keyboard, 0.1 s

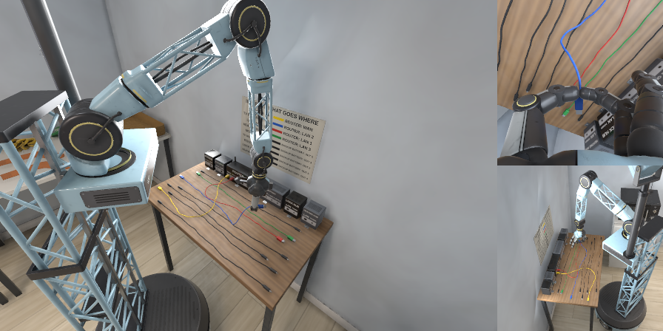R 68 744 783, -2 100 3, 17 -2 98, 0, tips 0 -13 158, 30 98 174, 0 8 160, -30 98 174. Base. Camera 881, 3 55 83, 100 -5 0

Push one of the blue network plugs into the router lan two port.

> a15 r1 w21 q6 thumb 0 1 0 ring 0 -1 1
